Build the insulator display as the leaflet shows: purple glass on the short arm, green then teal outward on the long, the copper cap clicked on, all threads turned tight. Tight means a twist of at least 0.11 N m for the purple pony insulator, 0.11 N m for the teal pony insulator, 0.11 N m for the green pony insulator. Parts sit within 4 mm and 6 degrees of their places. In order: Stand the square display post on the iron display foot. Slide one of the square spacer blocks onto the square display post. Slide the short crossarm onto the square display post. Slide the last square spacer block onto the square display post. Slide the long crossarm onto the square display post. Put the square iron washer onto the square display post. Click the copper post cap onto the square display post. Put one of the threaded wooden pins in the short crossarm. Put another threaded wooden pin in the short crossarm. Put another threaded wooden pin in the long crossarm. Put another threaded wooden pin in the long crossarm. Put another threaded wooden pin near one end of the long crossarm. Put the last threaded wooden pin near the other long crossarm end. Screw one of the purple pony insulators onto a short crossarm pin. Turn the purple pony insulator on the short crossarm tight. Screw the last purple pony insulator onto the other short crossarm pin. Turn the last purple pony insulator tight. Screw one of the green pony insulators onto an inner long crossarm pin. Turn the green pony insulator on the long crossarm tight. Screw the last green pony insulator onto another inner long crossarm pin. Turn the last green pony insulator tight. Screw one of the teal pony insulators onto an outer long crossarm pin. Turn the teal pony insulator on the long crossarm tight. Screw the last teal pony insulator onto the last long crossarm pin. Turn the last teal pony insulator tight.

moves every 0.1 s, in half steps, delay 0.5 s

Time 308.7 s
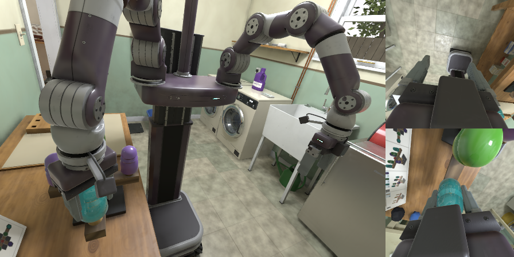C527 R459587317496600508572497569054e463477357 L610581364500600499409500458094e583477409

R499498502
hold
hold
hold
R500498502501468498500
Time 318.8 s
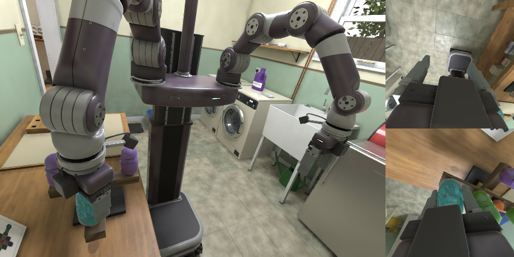C527 R459589317496600508427491568056e463479357 L610581364500600499409500458094e583477409

R500498502494612508500
R500498502494612510500
R500500502496606509500
R500500502498584507500
R500498502497554505513
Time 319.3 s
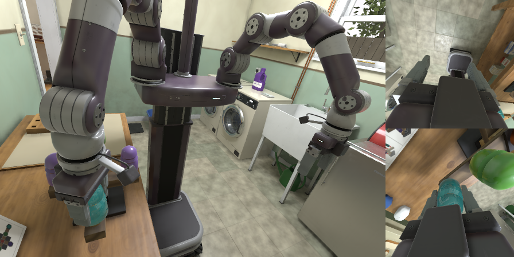C527 R459589317496600509538494592056e463479357 L610581364500600499409500458094e583477409

R500498502499528502500
hold
hold
hold
hold
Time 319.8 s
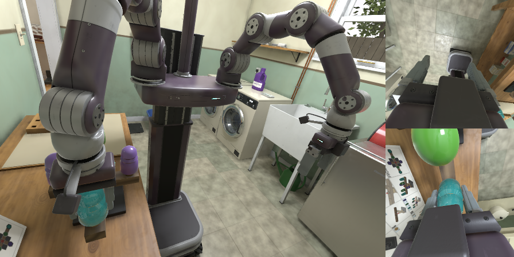C527 R459590317496600508594501535056e463479357 L610581364500600499409500458094e583477409

R499498502500468498500
R499498502501436496500
R499498502502412493500
R499498502504398491500
R500498502504392491500
R500498502504390491500
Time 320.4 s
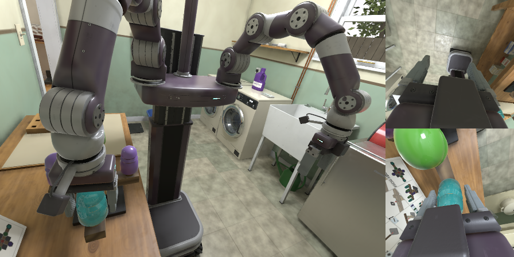C527 R459590317496600508595501531069e463479357 L610581364500600499409500458094e583477409

R499498502504390491500
R499498502504390491500
R500498502504390491500
R500498502504390491500
R501498504504390491500
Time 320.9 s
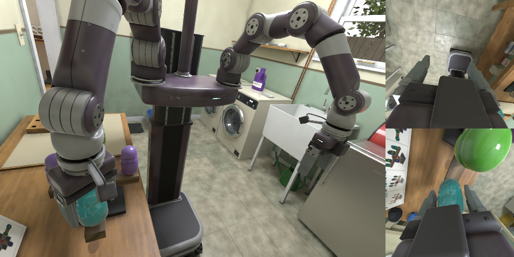C527 R459590317496600508522493597069e463479357 L610581364500600499409500458094e583477409

R499498504504392491500
R499498502502392491500
R500500502504390491500
R500498502504392493500
R500498502502392493500
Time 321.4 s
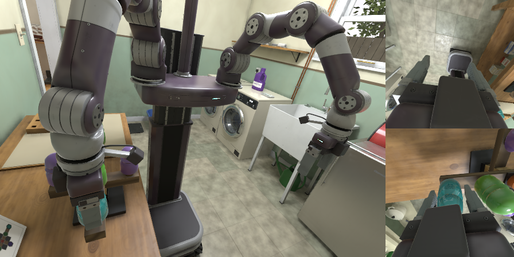C527 R459589317496600508425492566069e462479357 L610581364500600499409500458094e583477409

R500498502504392491500
R499498502504392491500
R499498502504390491500
R500498502504390491497
R500498502504392491500
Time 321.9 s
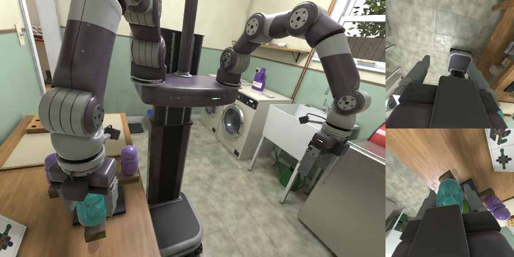C527 R459590317496600508403498477069e463479357 L610581364500600499409500458094e583477409

R500498502502392491500
R500498502502390491500
R499498502502394493500
R499498502502418493500
R500498502503446495460
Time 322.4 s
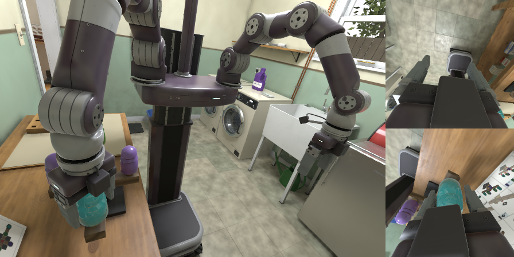C527 R459590317496600508473507404066e462479356 L610581364500600499409500458094e583477409

R500498502501474498460
R500498502500492500460
R500498502498500500490
R501498504498502500490
R499498502500502500490
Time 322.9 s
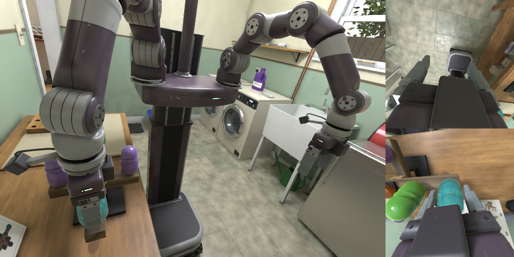C527 R459590317496600508560509420066e462479356 L610581364500600499409500458094e583477409

R499498502
hold
hold
hold
hold
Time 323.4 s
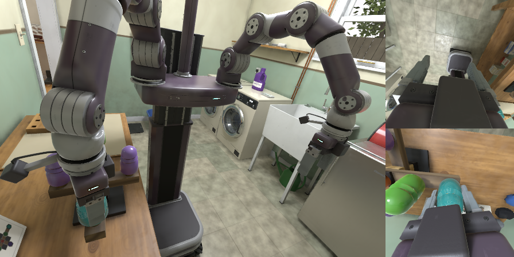C527 R459590317496600508565509425055e463479356 L610581364500600499409500458094e583477409

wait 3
R499498504
hold
hold
R499500504499528502500
R499500504497562505500
R499500504498584507500
R499500502498598509500
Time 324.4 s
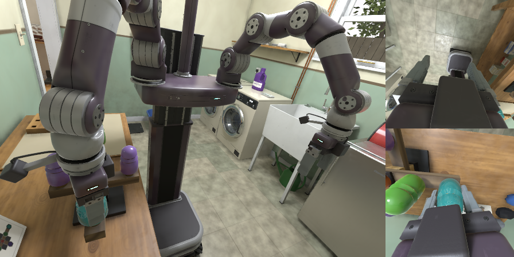C527 R459590317496600508565509425055e462478357 L610581364500600499409500458094e583477409

R500500502498604509500
R501500504496606509500
R501498504496606509500
R500498502496606507500
R499500502496606507500
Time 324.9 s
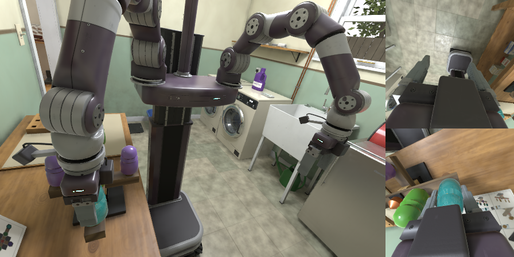C527 R459590317496600508510508401055e462479357 L610581364500600499409500458094e583477409

R499500502496606507500
R500500502496606509500
R500500502496604509500
R500500502496606507500
R499498504496606507500
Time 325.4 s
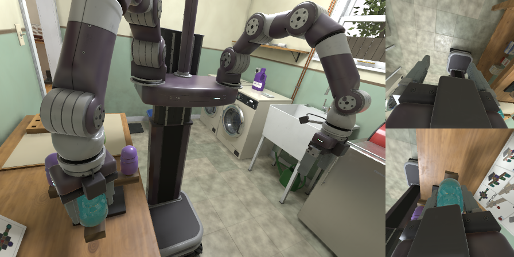C527 R459590317496600508414500450055e462479357 L610581364500600499409500458094e583477409

R499498504496604507500
R500500502496604509500
R500500502496606509500
R500500502496606507500
R499500504496606507500
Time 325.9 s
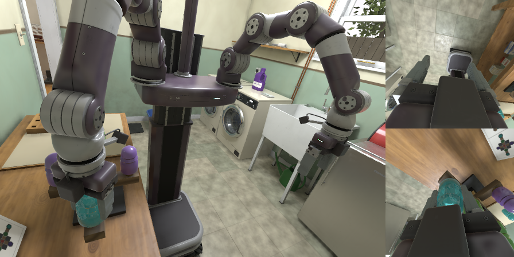C527 R459590317496600508413492548055e462479357 L610581364500600499409500458094e583477409

R499500504496600507500
R499498504498578507500
R499498502497552505500
R500500502499534502500
R501498504499526502500
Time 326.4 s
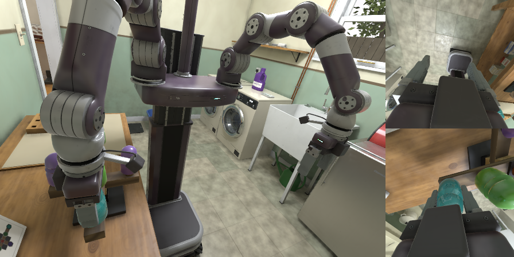C527 R459591317496600508486491599055e462480357 L610581364500600499409500458094e583477409

R499498504499524502500
R499498502499522502500
R499500502500522502500
R499500504500522502500
R499498504499522502500
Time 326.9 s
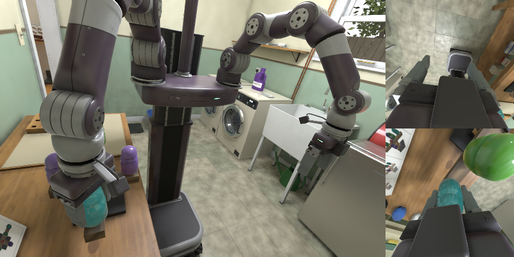C527 R459591317496600508536494593055e463480357 L610581364500600499409500458094e583477409

R501498504499520502500
R501498504500516500500
R499498504500510500500
R499500502500508500500
R499500502500508500500
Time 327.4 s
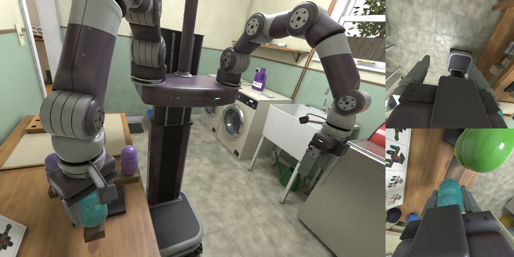C527 R459591317496600508555496583055e462480357 L610581364500600499409500458094e583477409

R499498504498508500500
R501498504498508500500
R501498504500510502500
R499498504500508502500
R500498502500498500500
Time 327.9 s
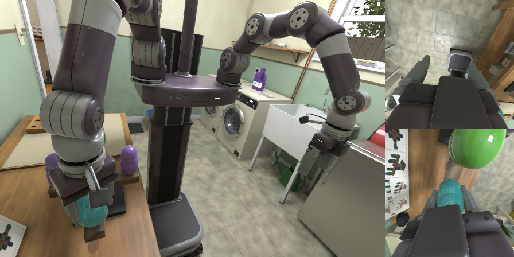C527 R459591317496600508564496577055e462480357 L610581364500600499409500458094e583477409

hold
hold
hold
hold
R499498502500494500500
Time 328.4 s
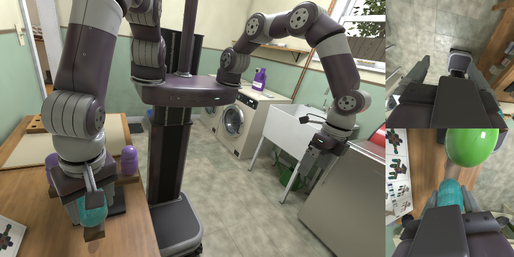C527 R459591317496600508567497574055e463480357 L610581364500600499409500458094e583477409

R499498502500488500517
hold
hold
hold
R500492502
R502468500498506500500
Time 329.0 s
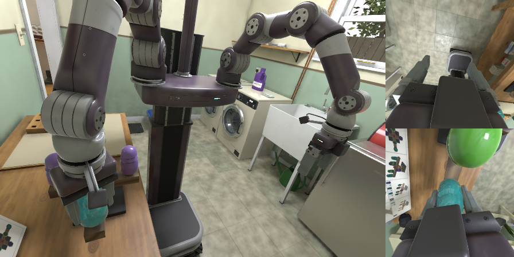C527 R459591317495600508563497578072e463480357 L610581364500600499409500458094e583477409

R503440497498510500500
R504428499
R504426499502502500500
R503428497
R497430503501496498500
R468440531499478496500
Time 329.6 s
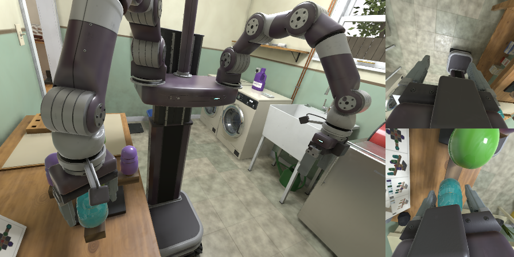C527 R459586316495600507565498576072e463475359 L610581364500600499409500458094e583477409

R439456561497458495500
R421470578496448493500
R412482586496444491500
R410492586496442493500
R412498586496442499500
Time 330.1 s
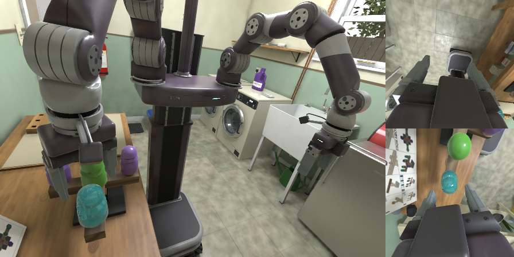C527 R459566316496600507563497577072e461463368 L610581364500600499409500458094e583477409

R414502585496442501500
R413506588499442502500
R411510588499442502500
R413514588500442502500
R413518588501442504500
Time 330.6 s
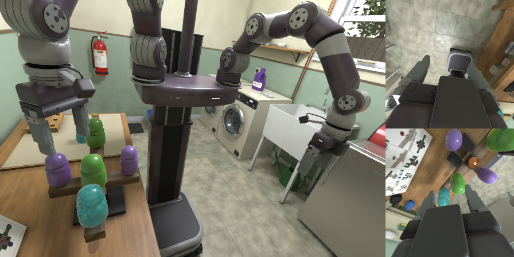C527 R436561337501600501517499599072e450453385 L610581364500600499409500458094e583477408

R413524588501442504500
R415532587503442503500
R416538585503444503500
R418548583501444504500
R421556580501444504500
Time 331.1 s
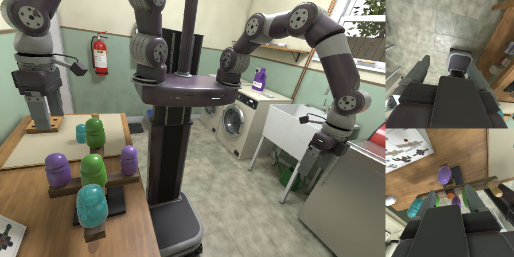C527 R412564360501600499462502592072e439452395 L610581364500600499409500458094e583477408

R426570576503446503500
R435582568503448503500
R450592554501452504500
R463598540501456504500
R479586524501466504500
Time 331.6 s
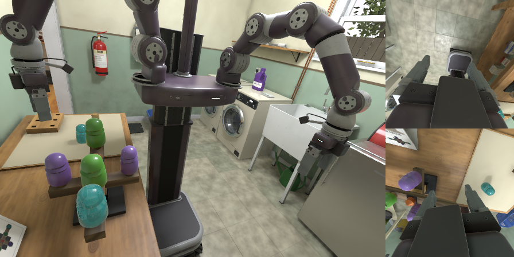C527 R387576384501600499416502554072e421461402 L610581364500600499409500458094e583477408

R491570513500474502500
R498538507500486502500
hold
R502500501
hold
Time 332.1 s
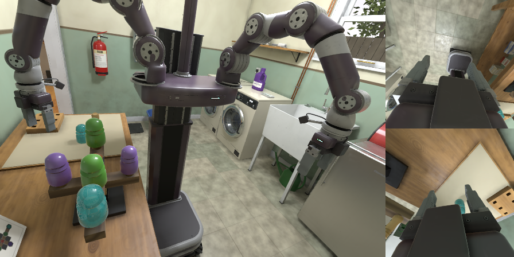C527 R375599396501600500401501516072e403480405 L610581364500600499409500458094e583477408

hold
hold
B497502500
B488508499
B477516499
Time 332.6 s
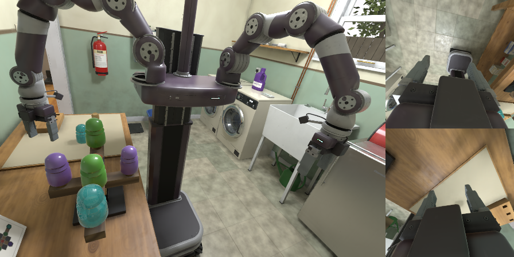C527 R374606397500600500400500508072e401485405 L610581364500600499409500458094e583477408

B466524499
R503494514 B459529498
B454532497
B454532497
B458530498
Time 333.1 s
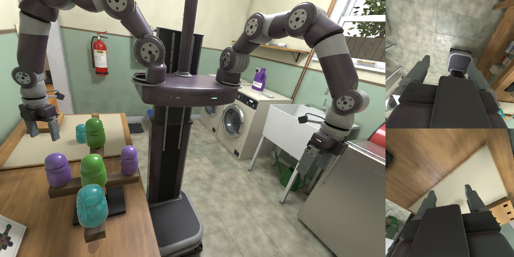C527 R375606405500600500400500508072e402484412 L611581372500600500409500459094e584477415

B465525499
B474518499
B486509499
hold
hold
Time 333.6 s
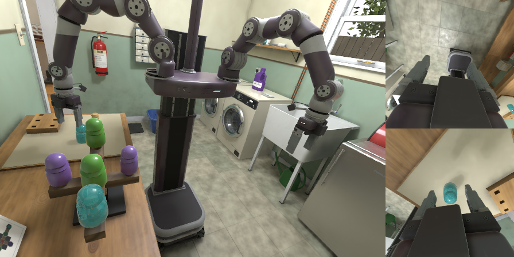C527 R380606434500600499400500509072e407485441 L616580399500600499409500459094e589477442

hold
hold
hold
hold
hold
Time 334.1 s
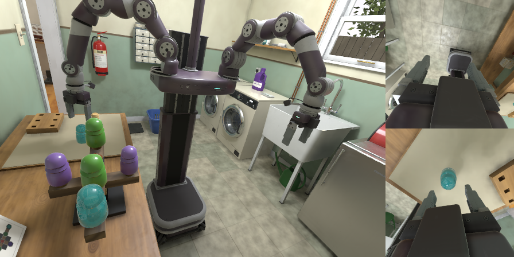C527 R381606442500600500400500509072e409485450 L617581406500600499409500460094e591477451

hold
hold
hold
R502480501500488500500
R503466503500472500500
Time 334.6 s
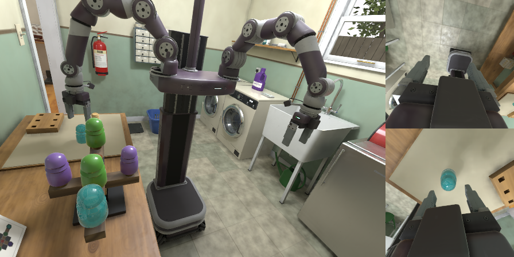C527 R381606443500600500400500509072e409485450 L617581407500600499409500460094e591477451

R505486503500448500500
R504514501500428500500
R502528500500420500500
R500530500499422502500
R502530501499420502500
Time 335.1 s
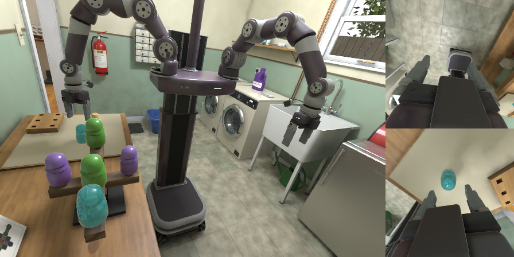C527 R381602442500600500400500493072e410482450 L617581407500600499409500460094e591477451

R502526501500424502500
R502514501500454500500
R502502501
hold
hold
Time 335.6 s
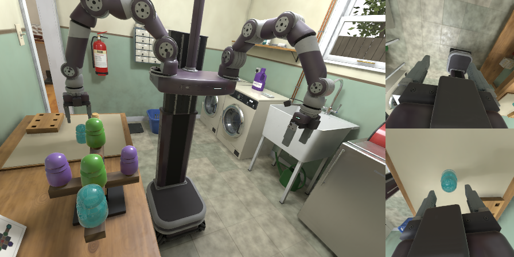C527 R382609442500600500427500431072e408487449 L617581406500600499409500460094e591477451

hold
hold
hold
R502498501
hold
hold
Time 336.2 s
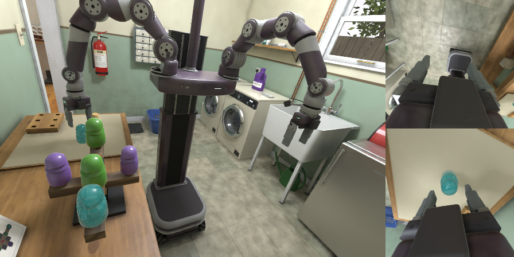C527 R382611442500600500442500418072e407489449 L617581407500600499409500460094e591477451

R503524503
R505550503
R502560501
R500562502
R500556502
R502542501
R502522501
hold
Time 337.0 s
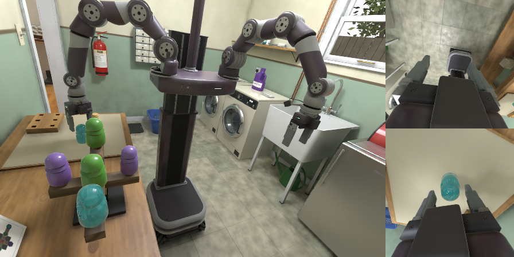C527 R383620442500600500442500418072e405497448 L617581407500600499409500460094e591477451

hold
R500498502500500502460
R500498502500500500460
R502498501500500500460
R502498501500500500490
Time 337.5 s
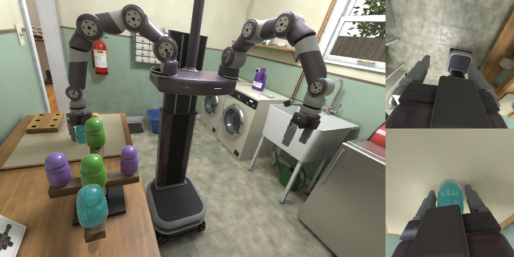C527 R383630442500600500442500418072e403506448 L617581407500600499409500460094e591477451

R502494501500498500490
R502468500500496500490
R500434494500494500500
R503408481500482500500
R510394465500468500500
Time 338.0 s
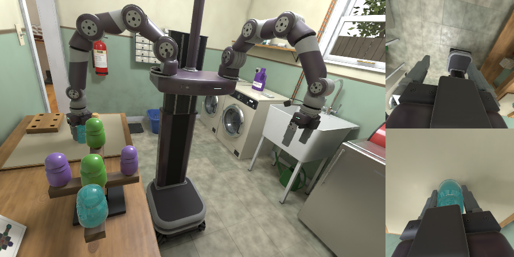C527 R383630442500600500443500418056e403506447 L617581407500600499409500460094e591477451

R513390451500460500500
R516396442500458498500
R523402436500458498500
R529402433500456498500
R535404434501454498500
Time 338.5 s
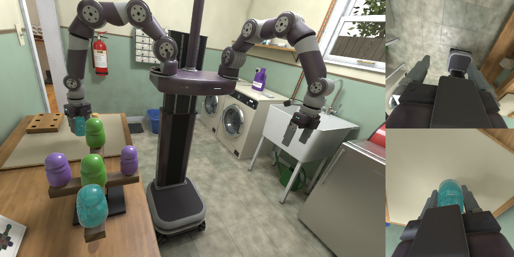C527 R384612437499600500455500411056e408490445 L617581407500600499409500460094e591477451

R543406434504452499500
R552412435506452500500
R561416437506452500500
R570422441506452499500
R579428445506452499500
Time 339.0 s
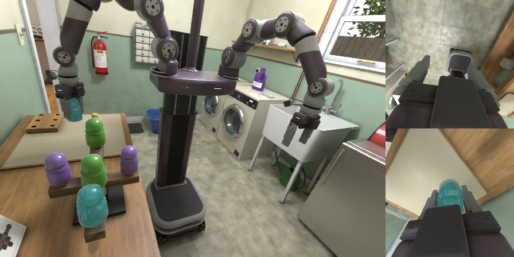C527 R392584418499600502499502400056e423469438 L617581406500600499409500460094e591477451

R589446453503452497500
R591466461503454497500
R568500475503464497500
R540524488501476496500
R517522496
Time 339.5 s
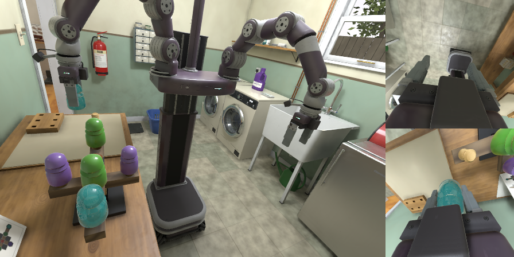C527 R408565403496600507539508408056e442456434 L617581406500600499409500460094e591477451

R504504499500496500500
R500496502500498500500
hold
hold
R504508507
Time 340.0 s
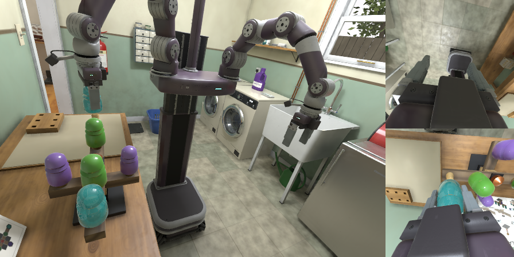C527 R423566397496600509564509424056e449455430 L617581406500600499409500460094e591477451

R505522511500502502500
R500532510
R500536508
R500532506
R499526504
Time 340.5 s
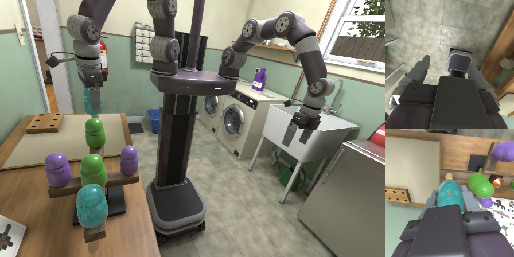C527 R424568397496600509564510424056e449456430 L617581407500600499409500460094e591477451

R499518504
R499510504
R501502504
hold
hold
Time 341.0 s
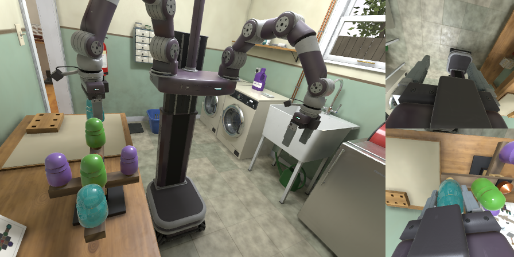C527 R423577398495599509564510424056e446461426 L617581406500600499409500460094e591477451

R501498504
R501498504500504500500
R501498504499530502500
R499500504495560505500
R499502504493586506500
R499502504493602506500
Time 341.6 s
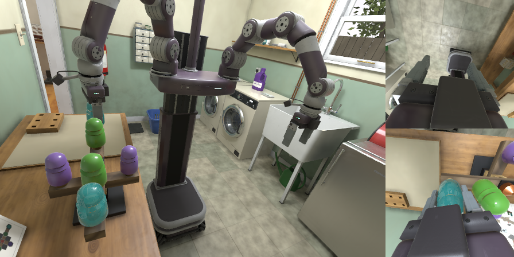C527 R423578398495599509564510424056e446462425 L617581407500600499409500460094e591477451

R499502504496606507500
R500502506495608505500
R498502507495610505500
R497502505495608505500
R497502505495608505500
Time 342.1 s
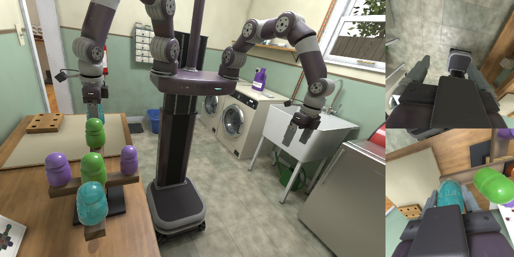C527 R423579399496600507505507400056e445463426 L617581407500600499409500460094e591477451

R498502507495608503500
R500502506497610503500
R500502506497610503500
R498502507497610503500
R498502507497610503500
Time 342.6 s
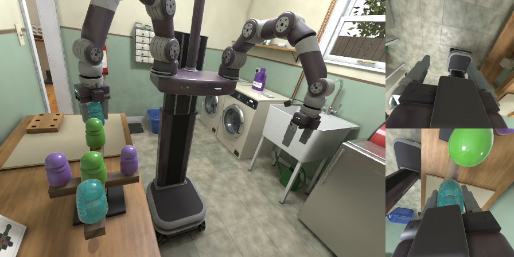C527 R423581400497600505422501437056e444464427 L617581406500600499409500460094e591477451

R498502507497608503500
R498500507496608501500
R498502509498608500500
R498502509498608500500
R498502509498608500500
